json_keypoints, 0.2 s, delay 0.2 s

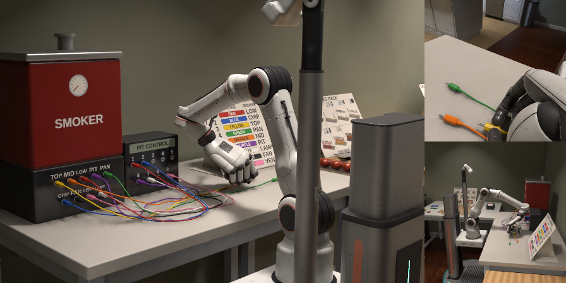R 511 -230 12, 16 -44 -89, -97 -23 -6, 0, tips 24 52 155, 26 78 157, 9 63 90, -14 58 81, -31 59 73. Base. Camera -844 1197 522, 71 -68 -18, -69 -72 0
{"arm": {"points": [492.6, -178.0, 118.7, 521.0, -227.9, 12.8, 501.5, -232.5, 11.7], "thumb": [24.0, 51.6, 154.6], "index": [26.0, 78.0, 157.0], "middle": [9.2, 63.0, 90.2], "ring": [-14.3, 58.3, 81.0], "little": [-30.8, 58.7, 73.0]}, "base": [0.0, 0.0, 0.000]}

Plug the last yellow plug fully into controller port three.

{"arm": {"points": [493.7, -151.7, 176.7, 529.3, -197.0, 71.0, 510.5, -203.8, 69.5], "thumb": [25.3, 56.9, 152.6], "index": [27.2, 72.5, 154.1], "middle": [9.2, 64.1, 89.8], "ring": [-14.1, 61.4, 80.1], "little": [-30.8, 59.7, 73.1]}, "base": [-0.1, 0.0, 0.000]}
